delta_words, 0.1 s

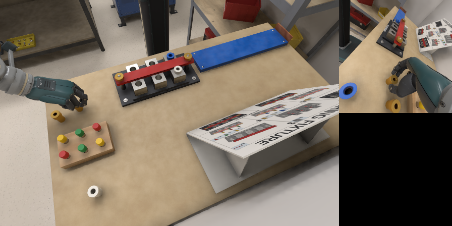R -309 492 291, 0 100 0, 98 0 20, 28, tips 15 25 124, 24 68 125, 6 67 126, -10 40 66, -21 39 60. Base. Camera 1386, 0 89 46, 100 0 0

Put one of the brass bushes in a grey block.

R right 0 tipaway 0 close 20t500509498i499496499m500496498r500500499l500500499 B500500500
